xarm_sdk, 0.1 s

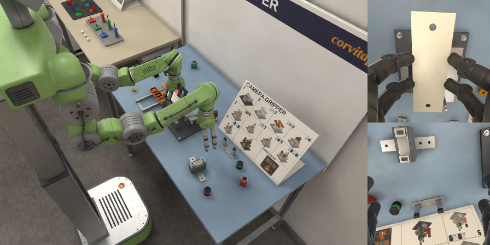R 512 -289 189, 0 0 -100, 21 98 0, 126, tips 18 -74 147, 18 74 147, -18 74 147, -18 -74 147. L 539 6 141, 0 0 -100, 100 4 0, 38, tips 18 29 146, 18 -25 146, -18 -25 146, -18 28 146. Base. Camera 48 -893 1174, 33 55 -77, 85 -52 -1
right.set_servo_cartesian([511.6, -289.2, 188.6, 179.9, -0.2, 168.0])
right.set_gripper_position(850)
right.move_thumb(18.4, -73.8, 146.7)
right.move_index(18.4, 73.7, 146.7)
right.move_middle(-18.4, 73.7, 146.7)
right.move_ring(-18.4, -73.7, 146.7)
left.set_servo_cartesian([538.9, 6.0, 141.4, 180.0, 0.2, 92.1])
left.set_gripper_position(253)
left.move_thumb(18.4, 28.9, 145.5)
left.move_index(18.4, -24.7, 145.6)
left.move_middle(-18.4, -25.4, 145.7)
left.move_ring(-18.4, 28.1, 145.9)
base.move(0.0, 0.0, 0.0)

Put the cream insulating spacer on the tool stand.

right.set_servo_cartesian([511.1, -289.1, 188.9, 179.9, -0.2, 168.0])
left.set_servo_cartesian([537.9, 5.6, 142.1, 179.9, 0.2, 92.1])
left.set_gripper_position(153)
left.move_thumb(18.4, 7.4, 137.8)
left.move_index(18.4, 9.3, 130.6)
left.move_middle(-18.4, 9.5, 130.7)
left.move_ring(-18.4, -9.6, 129.9)
base.move(35.7, -6.4, 0.7)
